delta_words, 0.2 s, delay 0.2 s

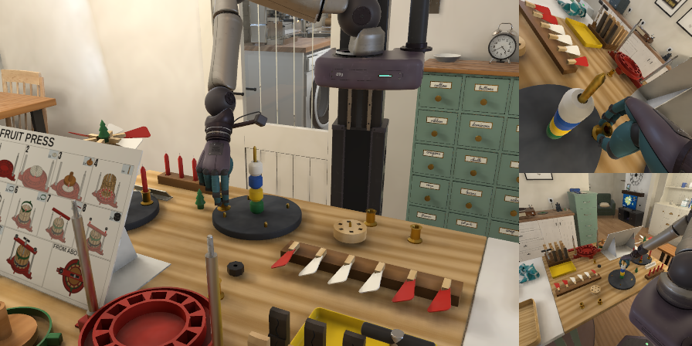R -99 470 1043, 0 100 -2, -9 -1 -100, 13, tips 15 34 123, 23 62 125, 7 62 125, -10 43 56, -22 42 51. Base. Camera 537, -1 36 93, 100 3 0

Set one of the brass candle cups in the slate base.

R right 1 down 12 away 2 close 13t501511497i499494498m500493498r500500500l500500500 B500500500
